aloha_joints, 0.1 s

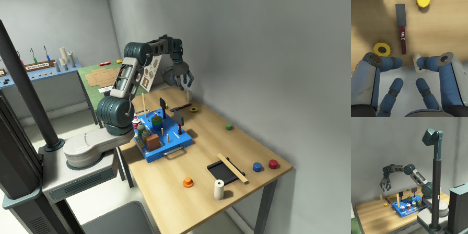R joints 1 -33 40 63 4 62 -15, 695 279 155, 22 10 -97, 70 68 23, 45, tips 0 -32 157, 32 0 157, 0 32 158, -32 0 158. Torso joints 573. Base. Camera 132 -776 676, 35 77 -53, 88 -46 -8
[0.013, -0.575, 0.704, 1.104, 0.064, 1.091, -0.255, 0.28, 0.000, -0.032, 0.157, 0.032, 0.000, 0.157, 0.000, 0.032, 0.158, -0.032, 0.000, 0.158, 0.573, 0.000, 0.000, 0.000]

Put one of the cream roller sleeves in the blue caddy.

[-0.083, -0.456, 0.868, 0.896, 0.056, 1.087, -0.231, 0.28, 0.000, -0.032, 0.157, 0.032, 0.000, 0.157, 0.000, 0.032, 0.157, -0.032, 0.000, 0.157, 0.573, 0.000, 0.000, 0.000]
